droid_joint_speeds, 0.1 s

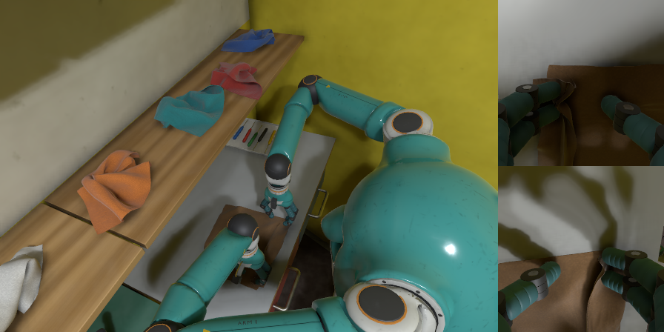R joints 92 54 -85 127 80 -77 -85, 341 -101 838, -2 1 -100, -100 1 2, 37, tips 0 -27 145, 12 27 147, -12 26 146. L joints 94 55 -88 127 -100 75 93, 348 110 838, -1 0 -100, 100 0 -1, 36, tips 0 27 146, 12 -26 147, -12 -27 147. Torso joints 451. Base. Camera 141 428 1659, 34 -61 -71, -91 -42 -7

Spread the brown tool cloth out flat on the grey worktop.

[0.00, -0.01, 0.00, 0.02, -0.01, -0.01, 0.03, 0.59, 0.000, -0.060, 0.000, 0.000, 0.062, -0.006, 0.000, 0.052, 0.000, -0.01, 0.00, 0.00, 0.04, -0.02, 0.00, 0.03, 0.60, 0.000, 0.055, 0.000, 0.000, -0.064, -0.006, 0.000, -0.059, -0.001, 0.000, 0.000, 0.000, 0.00]
